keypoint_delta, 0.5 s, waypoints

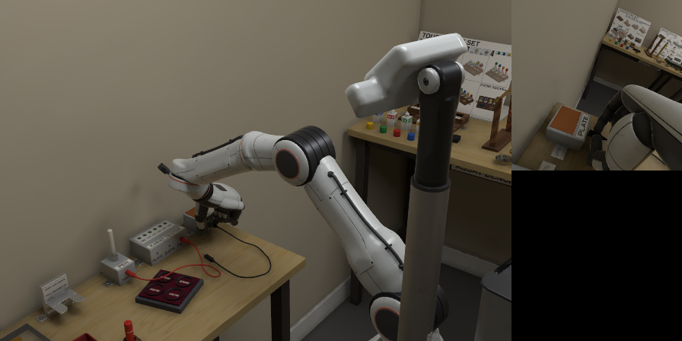R -152 981 1558, -16 97 17, 72 0 69, 0, tips 24 52 154, 26 78 157, 9 64 88, -14 61 79, -32 60 72. Camera 1006, -1 46 89, 100 3 0

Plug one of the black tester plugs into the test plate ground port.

R492500508500500500500500500t505521489i504481489m500499499r500500500l500500500
